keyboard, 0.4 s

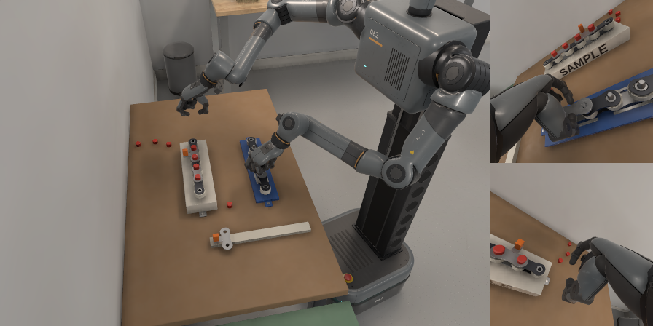R -197 859 1158, 0 100 1, -100 0 0, 16, tips 17 24 107, 26 69 109, 6 44 75, -13 40 66. L 40 964 970, 0 100 5, 93 -2 37, 9, tips 17 -28 108, 25 -62 109, 6 -45 64, -14 -43 58. Base. Camera 1012, -1 69 72, 100 2 0

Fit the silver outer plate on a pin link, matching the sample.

L> f6 x9
